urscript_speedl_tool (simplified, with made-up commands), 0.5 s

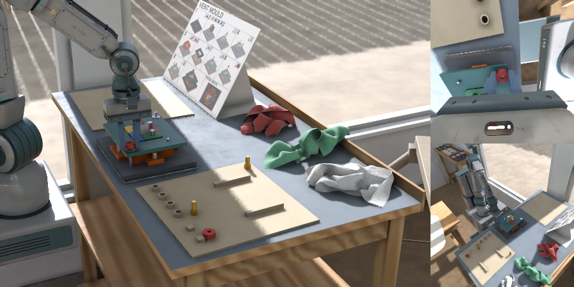R -218 737 1557, 0 100 0, -93 0 -36, 26. Base. Camera 1674, 0 43 90, 100 0 0

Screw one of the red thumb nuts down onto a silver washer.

speedl(in_tool([-0.002, 0.000, 0.000, 0.00, 0.02, 1.89]), a=5)
rq_move(255)
set_base([0.000, 0.000, 0.000])
